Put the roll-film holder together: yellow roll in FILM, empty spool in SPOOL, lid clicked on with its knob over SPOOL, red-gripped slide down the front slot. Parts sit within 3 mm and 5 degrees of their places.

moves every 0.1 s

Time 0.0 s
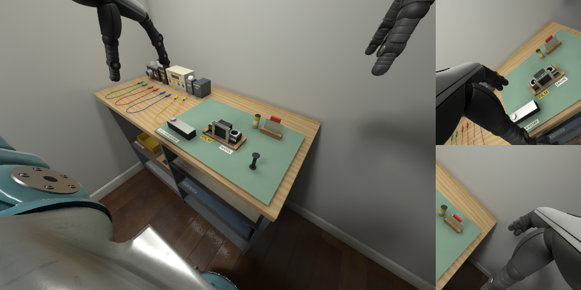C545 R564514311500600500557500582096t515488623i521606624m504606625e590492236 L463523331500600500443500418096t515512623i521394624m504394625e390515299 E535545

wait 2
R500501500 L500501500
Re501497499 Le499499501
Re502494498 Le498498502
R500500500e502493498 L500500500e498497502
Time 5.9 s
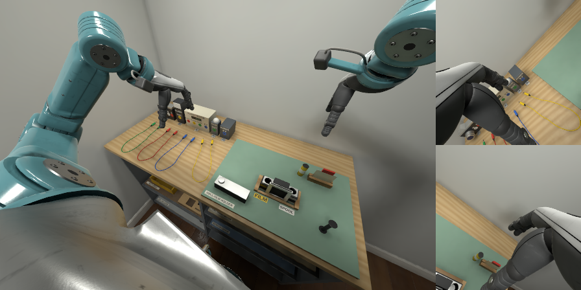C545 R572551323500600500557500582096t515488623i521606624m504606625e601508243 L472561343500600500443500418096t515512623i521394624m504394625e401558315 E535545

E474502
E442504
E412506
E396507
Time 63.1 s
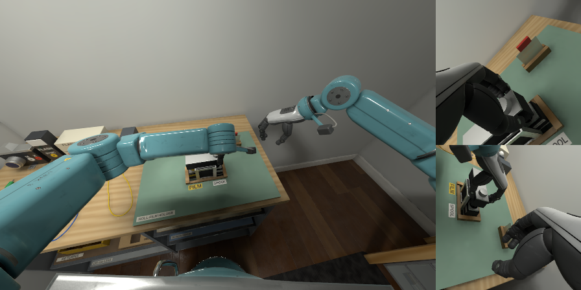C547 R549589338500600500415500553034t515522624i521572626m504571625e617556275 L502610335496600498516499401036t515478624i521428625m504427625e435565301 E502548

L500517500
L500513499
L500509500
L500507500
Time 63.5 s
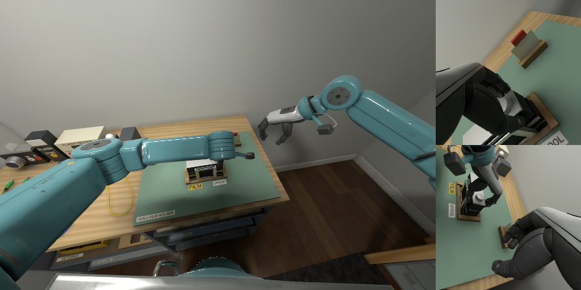C547 R549589338500600500415500553034t515522624i521572626m504571625e617556275 L502615335496600499516499401036t515478624i521428625m504427625e435568300 E502548

L500506500
Lt501472492i500520495
L500501500
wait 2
L500501500t500485497i500510498m500505499
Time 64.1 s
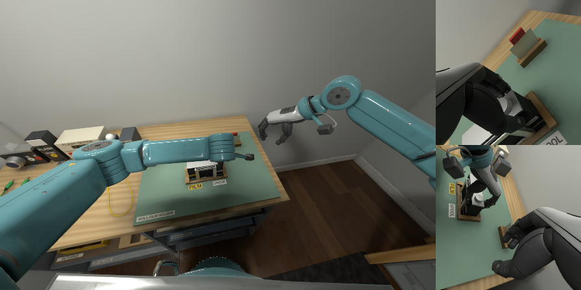C547 R549589338500600500415500553034t515522624i521572626m504571625e617556275 L503616335496600499516499401036t515479624i521428626m504428625e435569299 E502548

L500502500t500499500i499500500m500500501
Lt500501500i500499500m500499500
L500500500t500501500i500498500m500498500
L500495500t500501500i500498500m500498500
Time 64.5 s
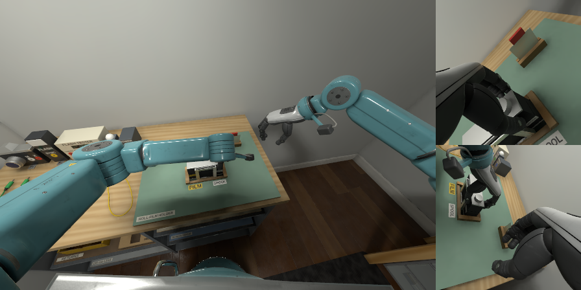C547 R549589338500600500415500553034t515522624i521572626m504571625e617556275 L503616335496600498516499401040t515481625i521426626m504426626e435569299 E502548

L500488500t500502500i500497500m500497500
L500482500t500508500i500493500m500493500e499489505
L500479500t500506500i500495500m500495500
L500482500t500504500
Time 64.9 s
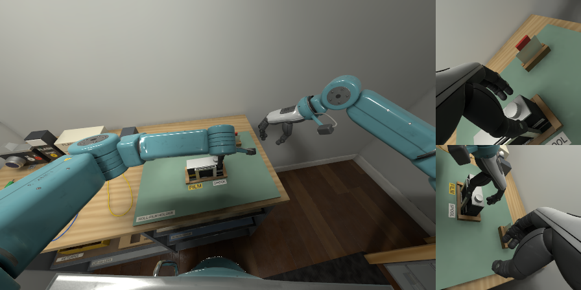C547 R549588338500600500415500553034t515522624i521572626m504571625e617556275 L502609335496600499516499401052t515487625i521420626m504420626e435565301 E502548

L500488500
L500494500t500499500
hold
hold
hold
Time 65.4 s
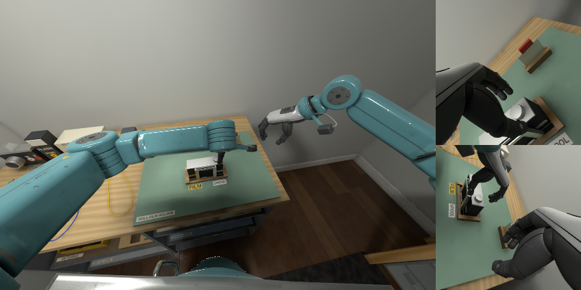C547 R549588338500600500415500553034t515522624i521572626m504571625e617556275 L502606335496600499516499401051t515487625i521420626m504420626e435564301 E502548

L496501499t500495500i500505500m500506500
L493501499500501499500
L491502499500502499500t500495500i500505500m500506500
L491501498500503499500t500495500i500506500m500506500
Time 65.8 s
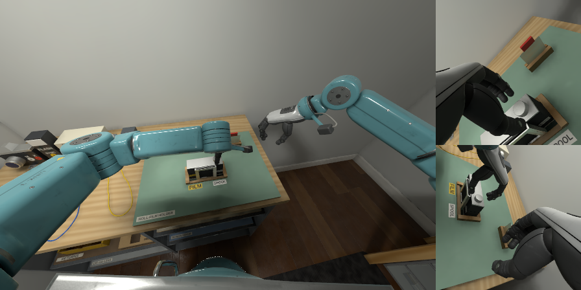C547 R549588338500600500415500553034t515522624i521572626m504571625e617556275 L500607334497600499514499401041t515482625i521425626m504426626e432564301 E502548

L490502498500503499500t500496500i500506500m500506500
L490501498t500495500i500506500m500506500
L490501498500502499500t500495500i500506500m500507500
L490501498500502499500t500495500i500506500m500507500
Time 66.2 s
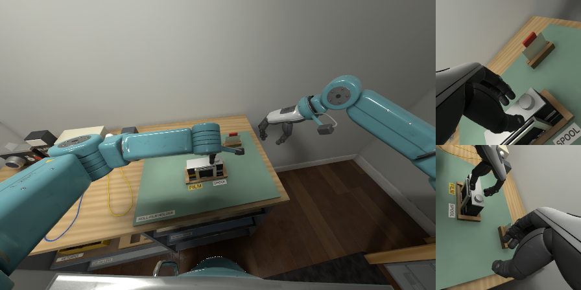C547 R549588338500600500415500553034t515522624i521572626m504571625e617556275 L496607333499600499510499401028t515476625i521433626m504434626e427565300 E502548

L491502499500503499500t500494500i500506500m500507500
L491502499t500494499i500506499m500507499
L490502498501502500500t500494499i500506499m500507499
L490502498501503499500t500495500i500506500m500506500
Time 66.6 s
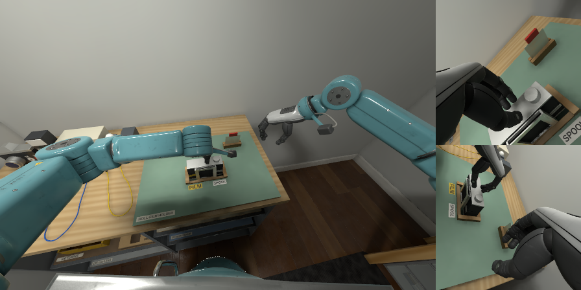C547 R549588338500600500415500553034t515522624i521572626m504571625e617556275 L492608333499600500507500400015t515470624i521439625m504442625e421565298 E502548

L491503499m500505500
L493504499t500497500i500504500m500505500
L497505499500501500500t500495500i500506500m500505500e495498499
L499506500t500495500
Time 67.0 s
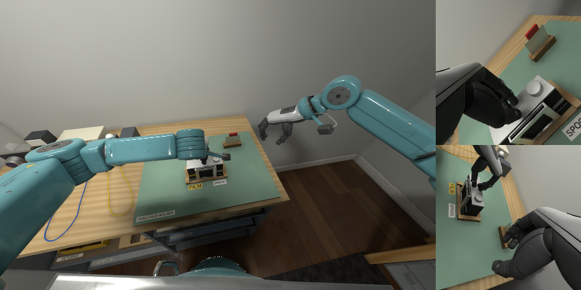C547 R549588338500600500415500553034t515522624i521572626m504571625e617556275 L489610332500600500505500400003t515465624i521445626m504449626e417565297 E502548

L500506501t500495500i500505500
L500508500t500495500
L500510500t500494500
L499513500
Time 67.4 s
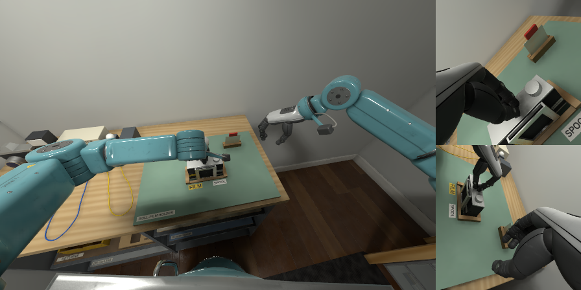C547 R549588338500600500415500553034t515522624i521572626m504571625e617557276 L490611333501600500504500400000t514462625i521449626m504450626e417566297 E502548

L499515500t502488496i500507497m500503498
L498517501t503484494i499510496m501505497
Lt504478491i499513494m501506496
Lt505471486i498516491m501508495
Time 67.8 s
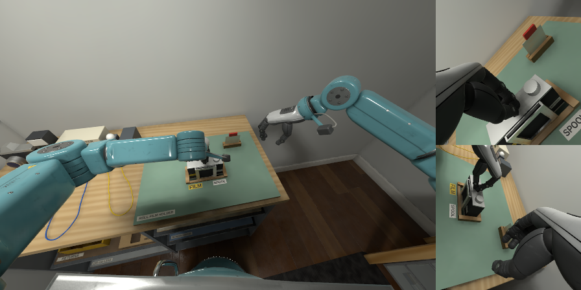C547 R549588338500600500415500553034t515522624i521572626m504571625e617557276 L490611333501600500504500400000t513459624i522454624m505452624e417566297 E502548

Li498515492m500507496
Li497513493
hold
R498501505500502500500t500505500i500495500m500495500 L495511503t506477489i499510495m501504497
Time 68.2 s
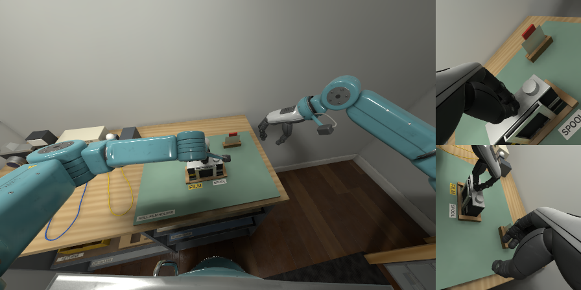C547 R549588338500600500415500553034t515522624i521572626m504571625e617557276 L490611333502600500504500400000t512458624i521454624m503452624e417566297 E502548

R494503510500505500500 L495502503t504495496i501495500m500493500
R488504516500509500500i500494500m500495500e491498510 L489489502500502501500t502515500i502480502m499481502
R481504520500514500500i500498500m500499500 L480474497501506500500t501523502i502476502m499481502
R478503522500517500500t500507498i500495498m500498499 L469468491501511500500t501521502i501481501m500484501
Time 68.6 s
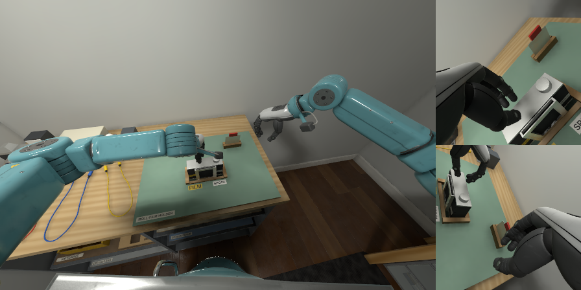C547 R544590344500600500424500565024t515527624i521566626m504566625e613556279 L484604331501600500498500400023t514472624i523434626m503434625e413563296 E502548

R477505524500518500500t500501500i500498500m500499500 L459476488500514500500t500511501i500490500m501491500
R477506526500519500500t500505499i500495499m500498500 L452483488500516500500i499496500e443479468
R477506526501519500500t501508498i499494499m500497499 L450487486500517500500i499499500e443477460
R477505525501519500500t500498501i500502501m500501501 L450487485500518501500t501500500
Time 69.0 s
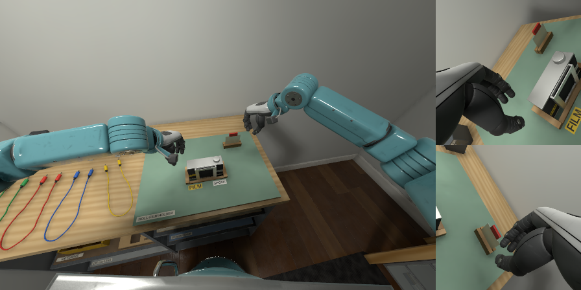C547 R534592355500600500445500583012t516534623i521560624m504563624e603558287 L464597326500600500475500403036t514479624i522428626m504428625e390554283 E502548

R477505525501519500500i500505501 L451487486499518501500t501499500i499501500m500501500
R477506525501519500500m500502501 L451487487499517500500
R477506525500518500500i500502500 L450487487500517500500
R479507523500517500500 L453488487500516500500
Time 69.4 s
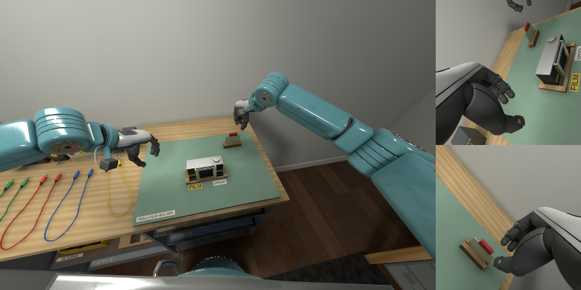C547 R524594366499600499469500595022t515528625i521565625m504565626e589558294 L444592320500600500451500413034t515478624i521429626m504429625e373545261 E502548

R482510520501515499500 L459489489500514500500
R487513514501511499500 L468492492500511500500
R494514508 L478495494500508500500
R498512503500502500500 L488498496499505500500
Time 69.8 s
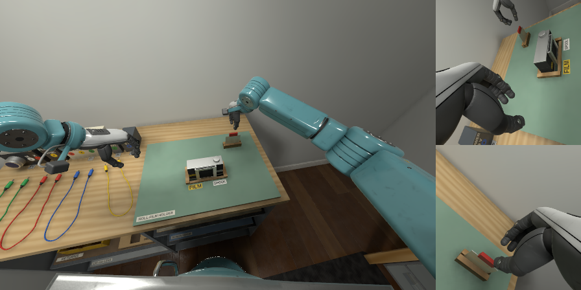C547 R520600371501600500482500598022t515528625i521565625m504565625e578559297 L432588317500600501439501420034t515478624i521429626m504429625e368539245 E502548

R500507500 L495499498
hold
hold
hold
R500508500500499501500
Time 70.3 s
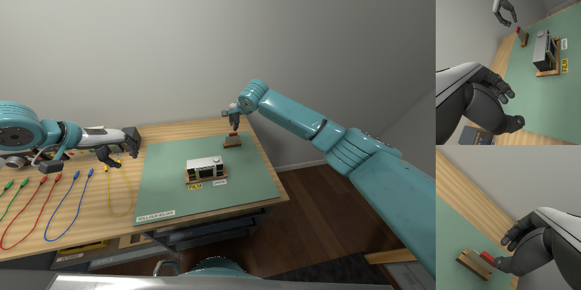C547 R520601371500600500482500598022t515528625i521565625m504565625e578560297 L431588316500600500439500421034t515478624i521429626m504429625e367539244 E502548

R500515500
R501520500
R500520500
R499519500
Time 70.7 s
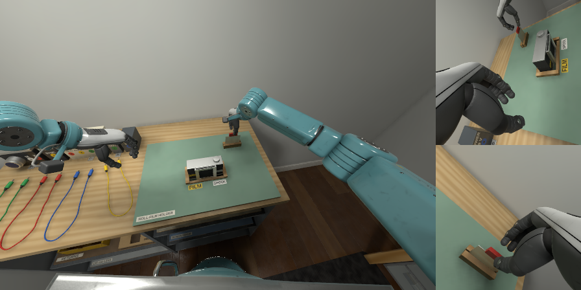C547 R520608371500600500481500598022t515528625i521565625m504565625e578563296 L431588316500600500439500421034t515478624i521429626m504429625e367539244 E502548

R500514500
R500508500
Re502498500
hold
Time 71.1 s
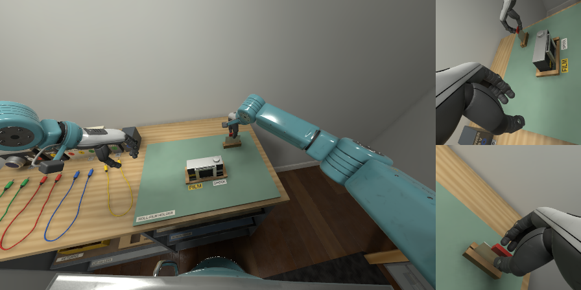C547 R520612371499600500481500598022t515528625i521565625m504565625e577565295 L431588316500600500439500421034t515478624i521429626m504429625e367539244 E502548

hold
hold
Rt500506500i500495500m500495500
hold
Rt500506500i500495500m500494500
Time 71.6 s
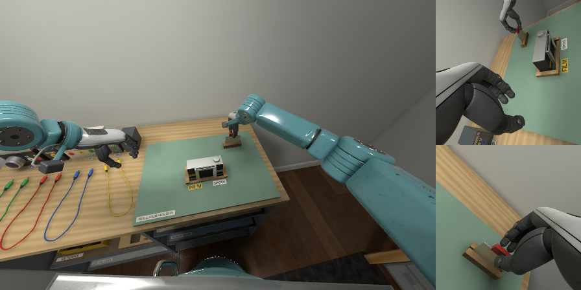C547 R520612371499600500481500598015t515532625i521562625m504562626e578564296 L431588316500600500439500421034t515478624i521429626m504429625e367539244 E502548

Rt500505500i500495500m500494500
Rt500505500i500495500m500494500
Rt500505500i500495500m500494500
Rt500501500i500494500m500499500
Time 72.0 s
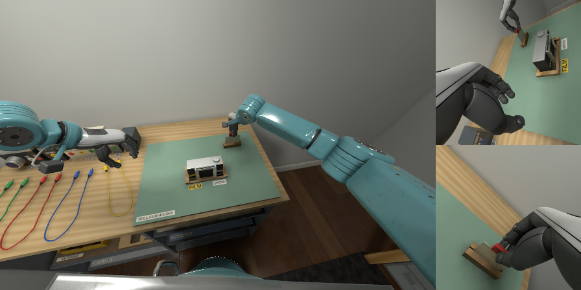C547 R520612371499600500481500598006t515536625i521557626m504556626e578564296 L431588316500600500439500421034t515478624i521429626m504429625e367539244 E502548

Rt500505498i500497499m500498499
Rt501514495i499493497m501495497
Rt502522492i499489495m501493497
R500495500t502523491i499487494m501492496
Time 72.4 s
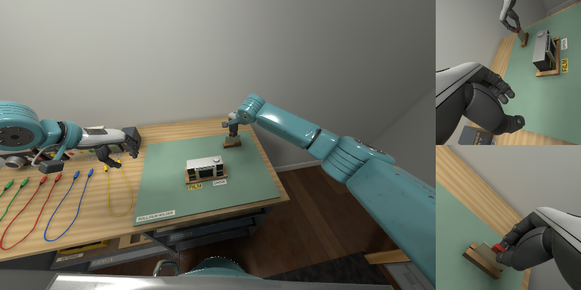C547 R520612371499600500481500598003t515537625i521555626m504556626e578564296 L431588316500600500439500421034t515478624i521429626m504429625e367539244 E502548

R500486500
R498473497
R494462492500500499500
R487460484500500498500
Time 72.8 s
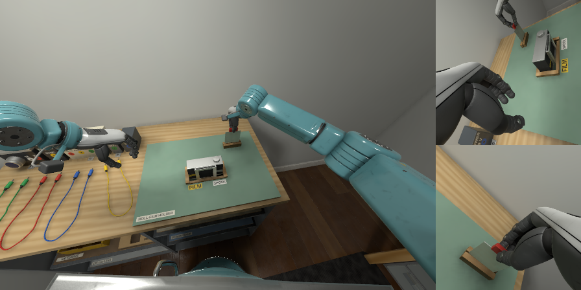C547 R519604370500600500482500598003t515538624i521555625m505556626e578561297 L431588316500600500439500421034t515478624i521429626m504429625e367539244 E502548

R480464476500500498500
R474473468499500497500
R470481463499500496500e487492504
R468488459499500496500e483493504
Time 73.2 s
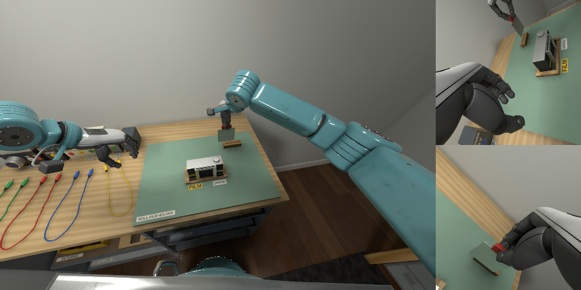C547 R509590357504600500482501598003t515538624i521555625m505556626e575556299 L431588316500600500439500421034t515478624i521429626m504429625e367539244 E502548

R467490459499500496500e480494504
R467491459499500496500
R468490459499500496500
R470492462499501497500e475486504
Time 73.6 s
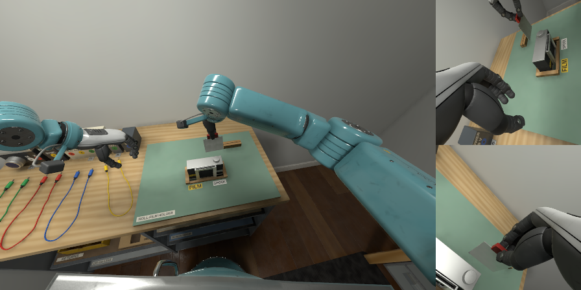C547 R496586339510600499482503598003t515538624i521555625m505556626e565555300 L431589316500600500439500421034t515478624i521429626m504429625e367539244 E502548

R474498468499501497500e479479504
R482504478e485482503
R491510488e493495501
R497510496
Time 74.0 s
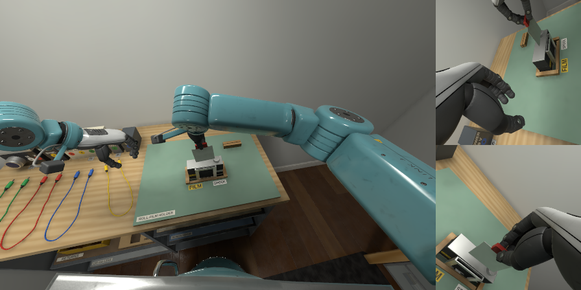C547 R488587330512599498483504598003t515538624i521555625m505556626e559548302 L431588316500600500439500421034t515478624i521429626m504429625e367539245 E502548

hold
R500501500
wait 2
R500500500
hold
R500500499
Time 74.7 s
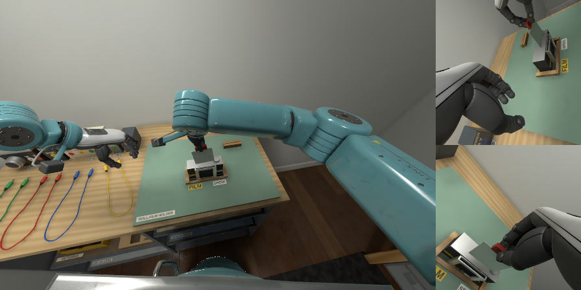C547 R488588329512599498483504598003t515538624i521555625m505556626e559549301 L431588316500600500439500421034t515478624i521429626m504429625e367539244 E502548

R501501495501499499500
R502502491502499499500
R502502490502499499500
R501502492502499499500t503521492m500491496
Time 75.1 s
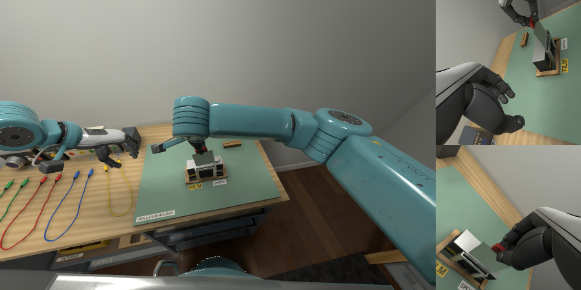C547 R488589326513599500482502598003t515538624i521555625m505556626e559550301 L431588316500600500439500421034t515478624i521429626m504429625e367539244 E502548

R501504495
R500506498
R500507500
R499506500
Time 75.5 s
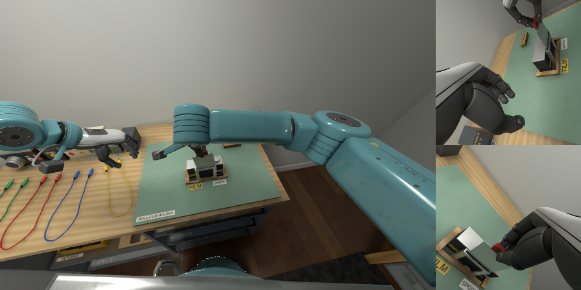C547 R488591325514599501481501598003t516538625i521555625m504555626e560551301 L431588316500600500439500421034t515478624i521429626m504429625e367539244 E502548

R498506500
R497506499
R498506500500500501500
R500505500500500502500
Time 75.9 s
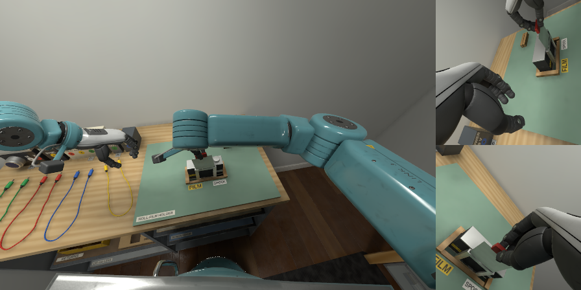C547 R487594325513599502481501598003t516538625i521555625m504555626e559553301 L431588316500600500439500421034t515478624i521429626m504429625e367539244 E502548

R502504500
hold
R500500500
hold
hold
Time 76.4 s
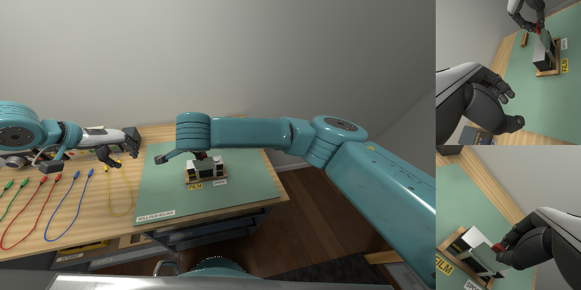C547 R488595325512599501481501598003t516538625i521555625m504555626e560554301 L431588316500600500439500421034t515478624i521429626m504429625e367539244 E502548

R502504501499500503500
R504510502498499505500
R507514502498499507500
R506516501498499507500
